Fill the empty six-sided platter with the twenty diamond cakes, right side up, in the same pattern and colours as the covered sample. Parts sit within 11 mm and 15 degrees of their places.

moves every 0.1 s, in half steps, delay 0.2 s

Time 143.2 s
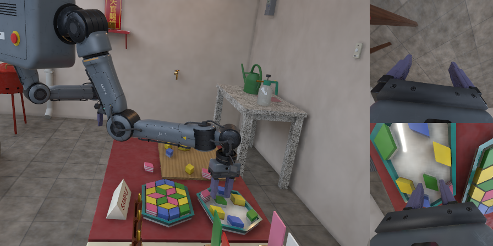C517 R542632487500600500404500471040e454584506 L404644661500600500417500556094e337587600

R486496601500492500500
R487500605500492500500
R485500604500492500500
R484500605500492500500
R485500607501492502500
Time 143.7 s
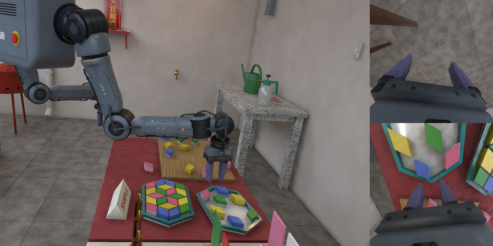C517 R539629513500600500407500464040e449586513 L403644661500600500417500556094e337587600

R487500605501492502500
R488500604500492500500
R485500604500490500500
R484502605501490502500
R485502607501492502500
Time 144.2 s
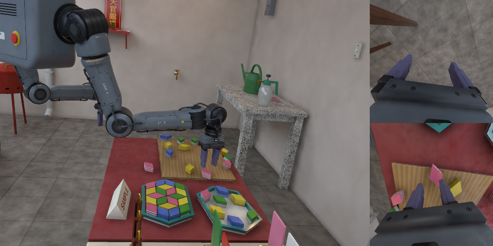C517 R535629539500600499410500457040e447586520 L404644661500600500417500556094e337587600

R487500605502492499500
R487498605502492499500
R485500604500492500500
R485500604500492500500
R485500604501492502500
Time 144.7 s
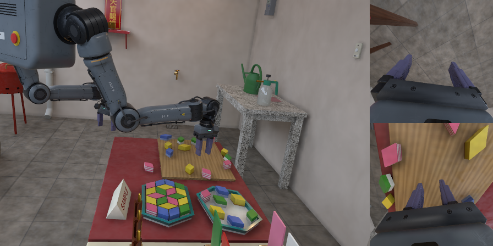C517 R531630571500600499414500449040e451584529 L403644661500600500417500556094e337587600

R487498605503492500500
R487498605502490499500
R485500604500490500500
R486500598500492500500
R488498588502494499500
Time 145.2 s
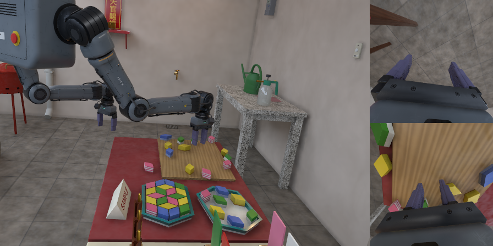C517 R527630601500600499419500442040e457577542 L403644661500600500417500556094e337587600

R491498573502494499500
R493500553
R496500535501498502500
R495500519
R498500507500498500500
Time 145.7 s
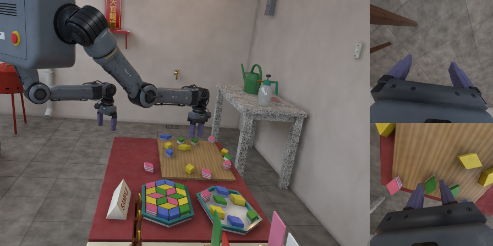C517 R525630621500600499422500438040e462566555 L404644661500600500417500556094e337587600

hold
hold
hold
R500508500
R498516501502502499500
R498518501
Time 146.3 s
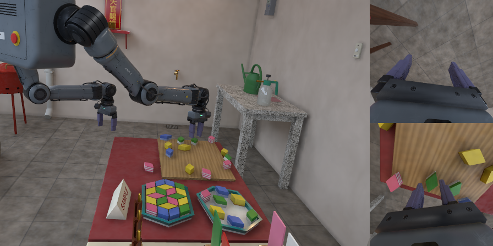C517 R524629623500600499422500437040e463564557 L404644661500600500417500556094e337587600

R499518498
R500510500
hold
hold
hold
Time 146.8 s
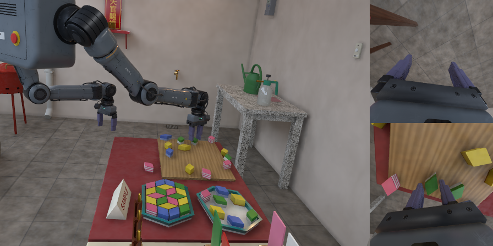C517 R524634623500600500422500438040e463564557 L403644661500600500417500556094e337587600

R500502500500500500497
hold
hold
hold
R500498500500500500497
hold
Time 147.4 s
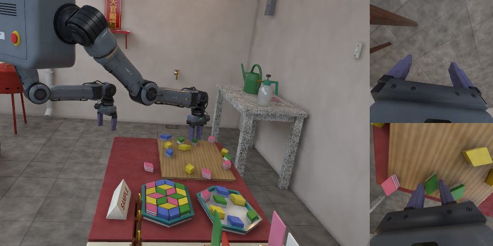C517 R524634623500600500422500438037e463564557 L404644661500600500417500556094e337587600

R500500500500500500497
hold
R500500500500500500497
hold
hold
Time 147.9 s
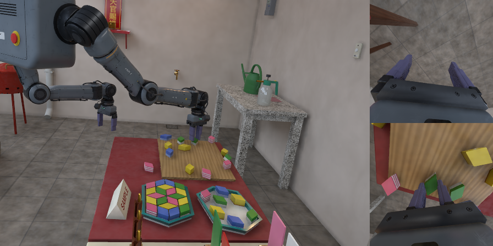C517 R524634623501600500422501438031e463564557 L404644661500600500417500556094e337587600

R500500500500500500497
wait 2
R500492500
R500476500500500500497
R506464482500496500500
R514460452500492500500
